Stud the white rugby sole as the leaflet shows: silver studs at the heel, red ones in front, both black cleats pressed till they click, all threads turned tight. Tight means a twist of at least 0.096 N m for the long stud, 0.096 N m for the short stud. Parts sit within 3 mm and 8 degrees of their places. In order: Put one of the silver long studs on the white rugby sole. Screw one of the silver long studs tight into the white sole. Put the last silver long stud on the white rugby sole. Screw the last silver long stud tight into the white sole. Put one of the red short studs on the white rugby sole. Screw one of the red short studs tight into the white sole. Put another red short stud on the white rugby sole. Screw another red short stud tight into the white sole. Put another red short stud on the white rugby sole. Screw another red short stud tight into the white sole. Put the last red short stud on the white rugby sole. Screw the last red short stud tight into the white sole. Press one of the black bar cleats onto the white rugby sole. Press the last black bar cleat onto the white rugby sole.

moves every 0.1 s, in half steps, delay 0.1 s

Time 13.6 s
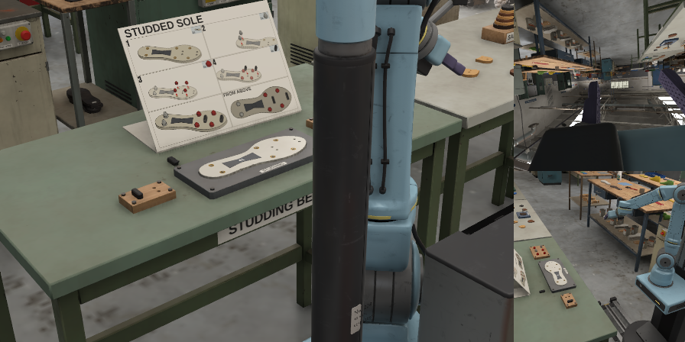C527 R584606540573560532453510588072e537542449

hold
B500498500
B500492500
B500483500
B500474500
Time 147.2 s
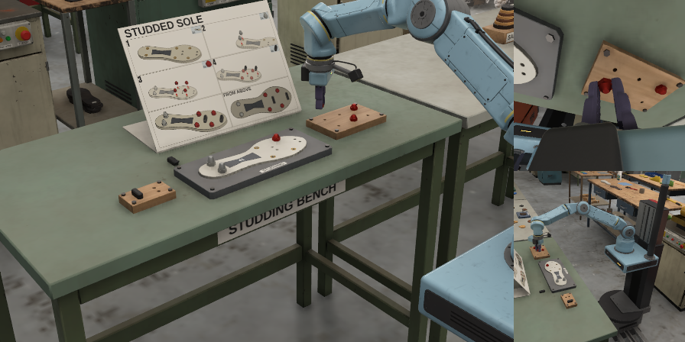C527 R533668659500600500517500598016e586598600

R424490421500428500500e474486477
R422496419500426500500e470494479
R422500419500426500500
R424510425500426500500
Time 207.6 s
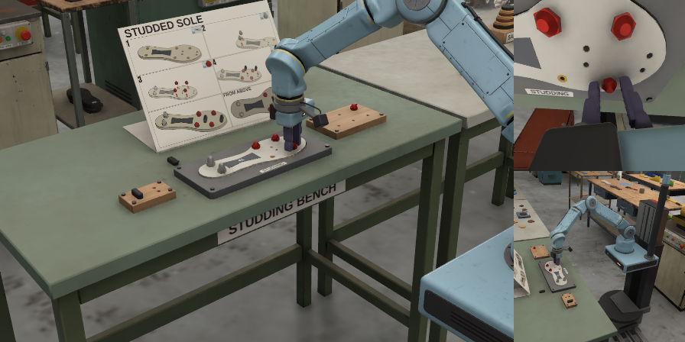C527 R517678621500600500537500593026e581587590

R512502499500394500500
R512500503500394500500
R511500505500396500500e524512524
R509500505500396500500e525514526
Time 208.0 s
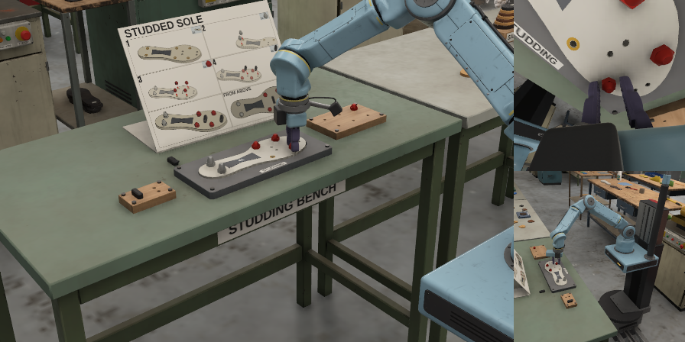C527 R519678621500600500458500591026e586589594

R505500508500412500500
R499500508500434500500
R497500506500460500474
hold
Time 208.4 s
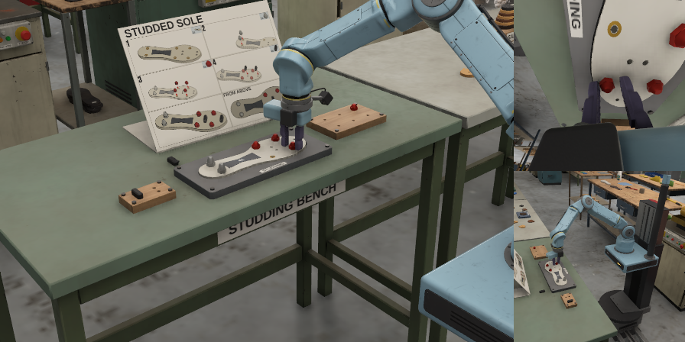C527 R520678623500600500416500555026e588591597

hold
hold
hold
hold
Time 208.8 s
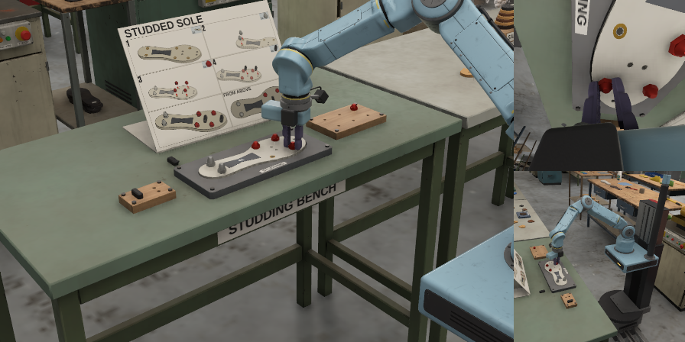C527 R520678623500600500413499549016e588591597

R500500500500520500500
R498500498500558500500
R496500496500584500500
R493500495500596500500
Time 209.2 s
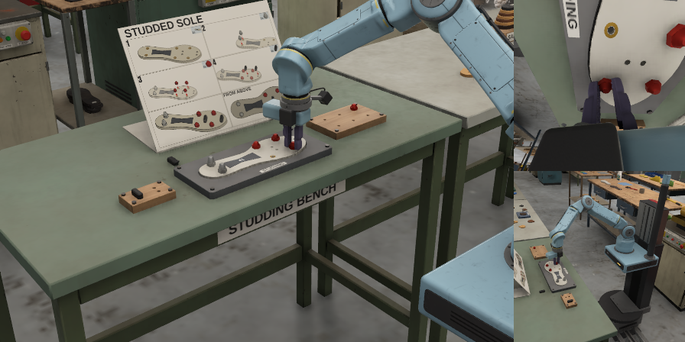C527 R519678623500600500430500572016e586590595

R494500497500600500500
R492500497500602500500e484494485
R492500499500606502500
R492500501500608502500
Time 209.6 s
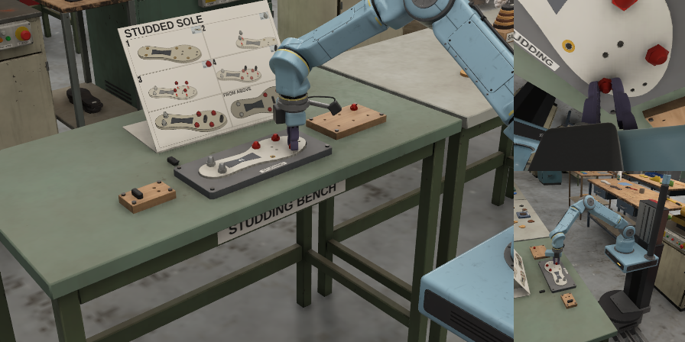C527 R518678622500600500500500600016e582588591

R492500503500608500500
R492500503500610500500
R494500505500610502500
R495500507500610500500
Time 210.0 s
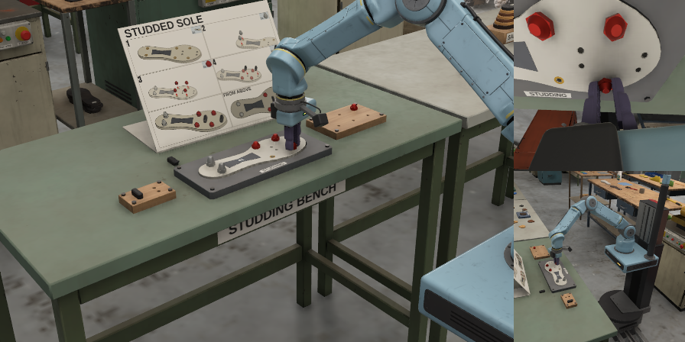C527 R516678623500600500574500567016e577587587

R497500506500612500500e480500484
R499500506500612500500
R499500508500614500500
R501500508500616500500
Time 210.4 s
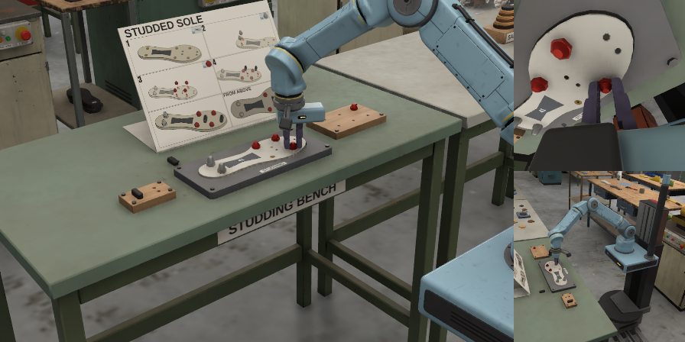C527 R516678624500600500599500488016e572586582

R503500506500614502500
R505500506500616500500
R504500504500614500500
R504500502500604500500e484496481
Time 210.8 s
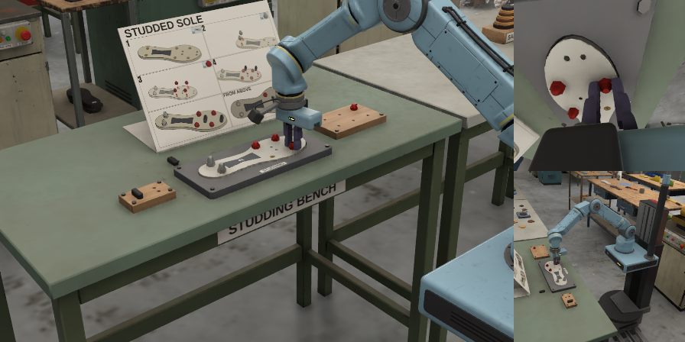C527 R517678626500600500554500416016e567586577

R504500502500588502500
R504500500502556502500
R500500500500522500500
R500500500500504500500
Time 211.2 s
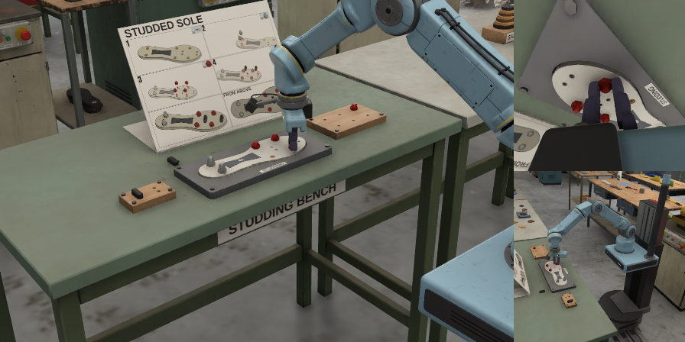C527 R518678626500600500502500400016e565585575

hold
hold
R500500500500498500510
hold
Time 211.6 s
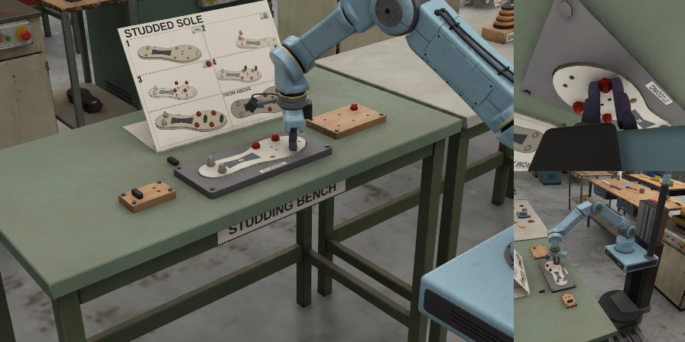C527 R518678626500600500501500400016e565585575

hold
hold
hold
R498500502500486500500
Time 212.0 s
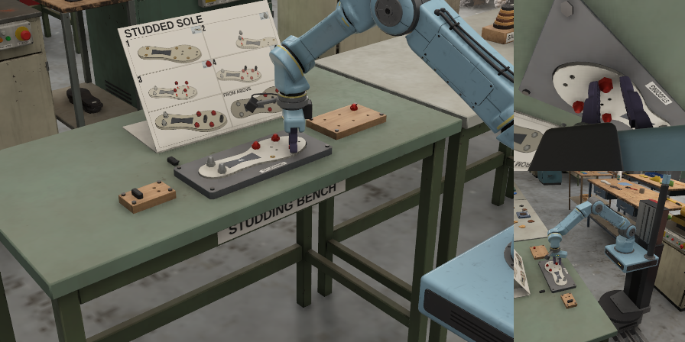C527 R518678626500600500502500400026e566585575

R495500507500468500500
R493500507500438500500
R492500501500408500500
R491500495500394500500
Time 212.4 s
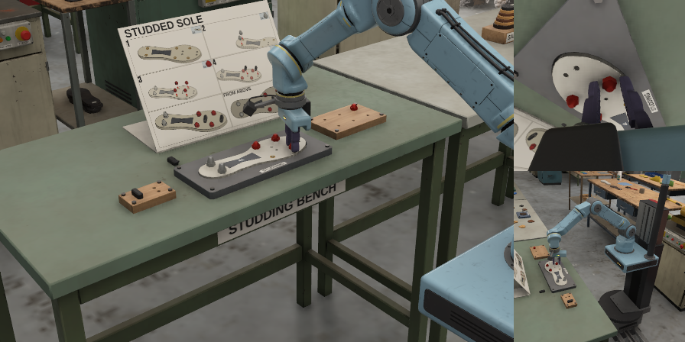C527 R517678627500600500537500407026e567586577

R491500491500390500500
R493500491500388500500e522504524
R495500490500390500500e522504524
R497500490500390500500e520502520
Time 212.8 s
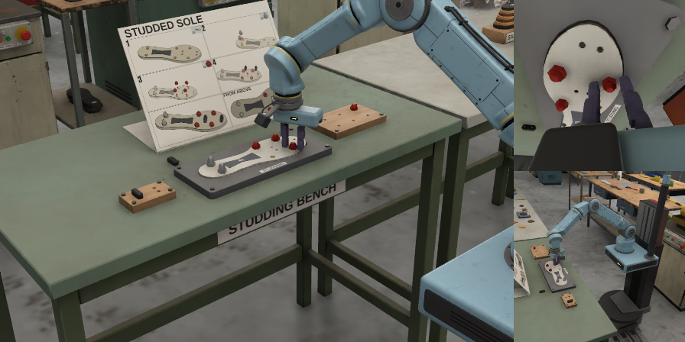C527 R515678625500600500597500477026e572587583

R499500488500388500500e520502518
R503500488500390500500e522500518
R505500489502390500500e524500518
R507500491502388500500
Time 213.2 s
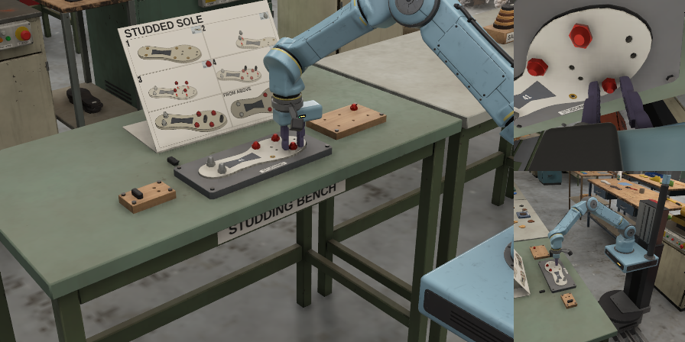C527 R515678623500600500581500558026e577587587

R509500493500390498500
R511500493500390498500
R512502495500392500500
R512502499500394500500
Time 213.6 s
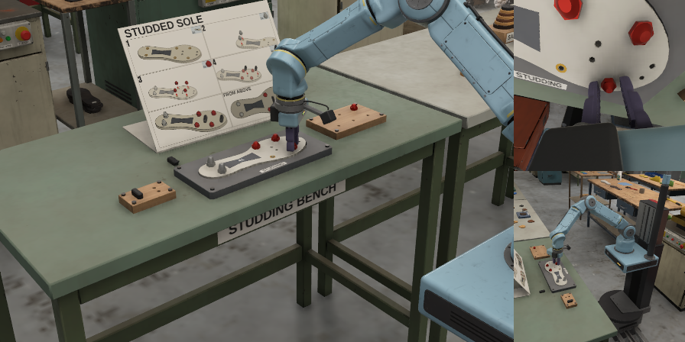C527 R517678621500600500522500598026e581588590

R510500503500394500500
R511498505500396500500e527512525
R511500505500398500500
R507502507500406500500
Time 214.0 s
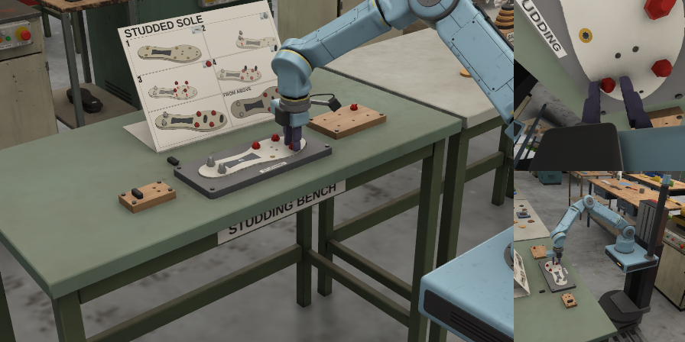C527 R520678622500600500445500583026e586589594

R499500508500428500500
R497500508500454500474
R498500504500480500500
hold
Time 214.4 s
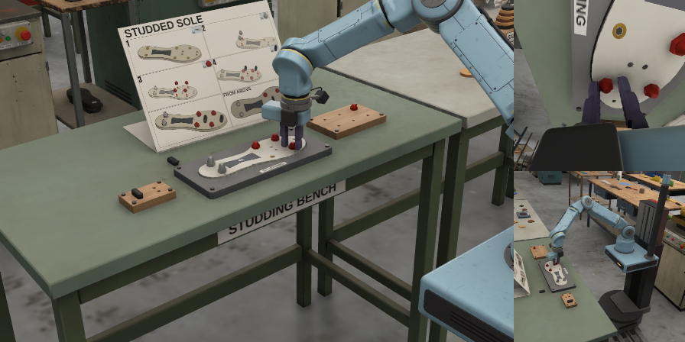C527 R520678623500600500413500549018e588591597

hold
hold
hold
R500500500500514500500
